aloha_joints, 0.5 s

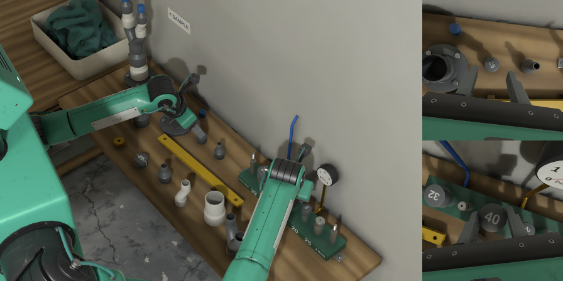R joints 46 7 -49 68 -143 69 0, 725 17 835, 35 30 -89, 65 -76 0, 46. L joints 14 30 -13 100 -157 80 23, 617 360 828, 45 4 -89, 11 -99 1, 49. Torso joints 706. Base. Camera 49 -853 2190, 31 61 -73, 89 -46 -1
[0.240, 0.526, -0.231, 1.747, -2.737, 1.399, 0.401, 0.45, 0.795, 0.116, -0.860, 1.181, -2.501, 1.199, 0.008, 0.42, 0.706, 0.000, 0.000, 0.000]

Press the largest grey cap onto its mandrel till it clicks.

[0.240, 0.527, -0.230, 1.751, -2.736, 1.402, 0.402, 0.45, 0.800, 0.115, -0.863, 1.181, -2.497, 1.213, 0.011, 0.33, 0.706, 0.000, 0.000, 0.000]
